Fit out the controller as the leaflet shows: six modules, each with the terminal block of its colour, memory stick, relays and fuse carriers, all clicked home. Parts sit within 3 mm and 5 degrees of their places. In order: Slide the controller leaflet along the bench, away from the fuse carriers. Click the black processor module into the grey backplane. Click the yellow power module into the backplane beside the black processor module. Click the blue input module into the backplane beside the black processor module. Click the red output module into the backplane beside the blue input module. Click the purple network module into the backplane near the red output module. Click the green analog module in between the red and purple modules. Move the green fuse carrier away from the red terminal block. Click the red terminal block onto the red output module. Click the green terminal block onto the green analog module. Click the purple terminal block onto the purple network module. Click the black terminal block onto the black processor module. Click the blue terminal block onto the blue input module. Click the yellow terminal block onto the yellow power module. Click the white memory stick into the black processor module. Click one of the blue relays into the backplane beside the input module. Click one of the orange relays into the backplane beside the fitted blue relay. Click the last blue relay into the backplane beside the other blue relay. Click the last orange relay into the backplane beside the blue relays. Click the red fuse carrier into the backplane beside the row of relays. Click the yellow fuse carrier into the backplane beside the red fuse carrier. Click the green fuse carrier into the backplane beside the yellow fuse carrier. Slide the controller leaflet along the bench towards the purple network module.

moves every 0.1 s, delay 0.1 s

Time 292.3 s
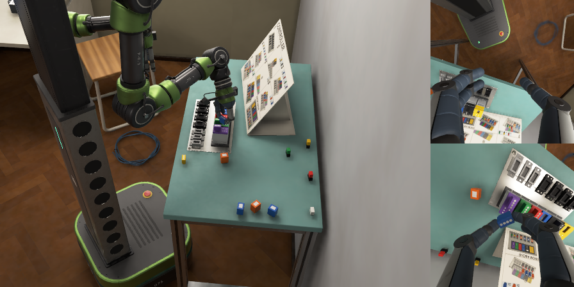C546 R514788558503600504449498586027t500488646i512523648m488541647e445731507 L440776620505600495485505599061t500539646i512461647m488461647e355724614

R494513565502459501500
R495522554501466500500
R496525535501477500500
R497522519501487500500
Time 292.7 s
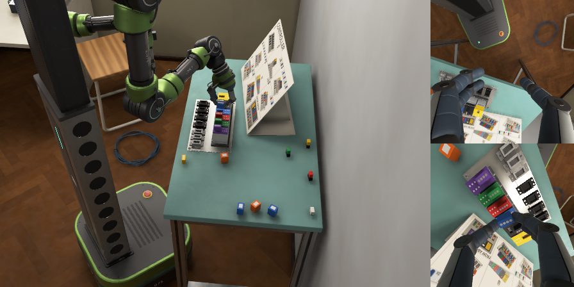C546 R512791579499600505416497553027t500488646i512523648m488541647e451732513 L441776620505600495485505599061t500539646i512461647m488461647e355724614

R499515507
R499509502501498500500
hold
hold
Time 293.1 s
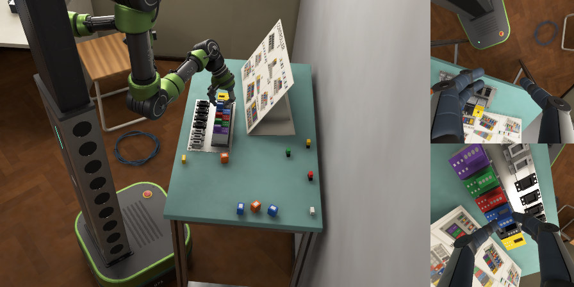C546 R512797584499600505410496543027t500488646i512523648m488541647e453732515 L441776620505600495485505599061t500539646i512461647m488461647e355724614

hold
R500503499
R501506499500501501500
R501508499
R501507499
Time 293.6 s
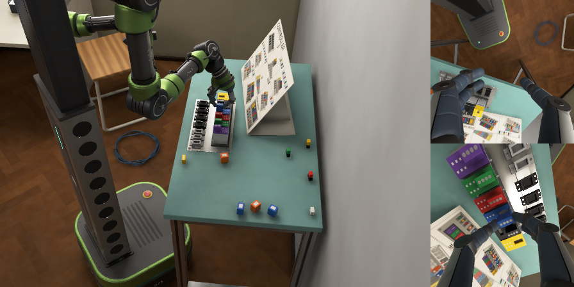C546 R512798584498600506410496543027t500488646i512523648m488541647e453732515 L440776620505600495485505599061t500539646i512461647m488461647e355724614

R500508499
R500509499
R500510499
R499510499
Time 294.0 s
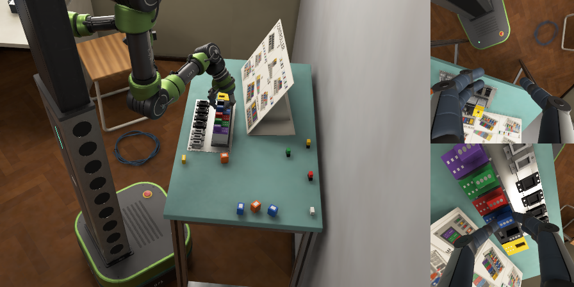C546 R512800584498600506410495544027t500488646i512523648m488541647e453732516 L441776620505600495485505599061t500539646i512461647m488461647e355724614

R499510499
R499512499
R500512499
R499511499
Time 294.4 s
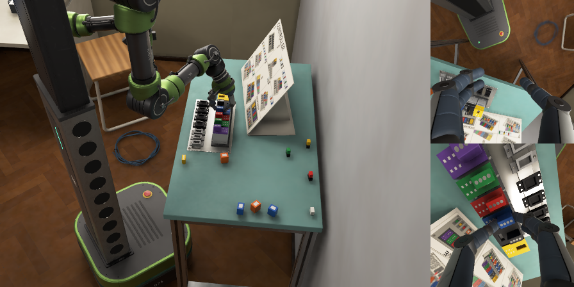C546 R512802584498600506410496544026t500489646i512524648m488541647e453732516 L440776620506600495485505599061t500539646i512461647m488461647e355723614

R499507499500500500500
R499503499
R499500499
R499497500
